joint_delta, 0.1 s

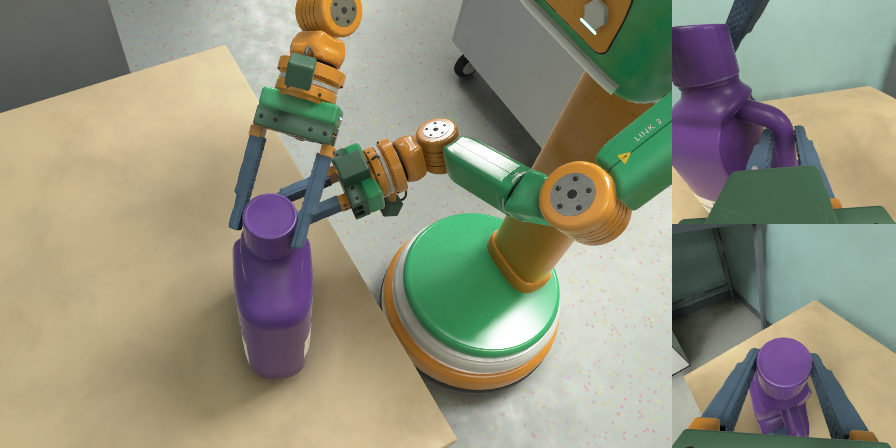R joints 110 8 -141 86 -6 -11 -46, 519 51 274, 57 58 -57, 71 -70 -1, 57. L joints 48 8 -101 78 147 71 -71, 493 -15 178, 96 -12 -24, -12 -99 0, 24. Torso joints 715. Camera 639 364 834, -28 -44 -85, -89 46 6

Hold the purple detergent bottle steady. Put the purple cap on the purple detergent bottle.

R560347478553894253440490 L505503500506505491495476 T499
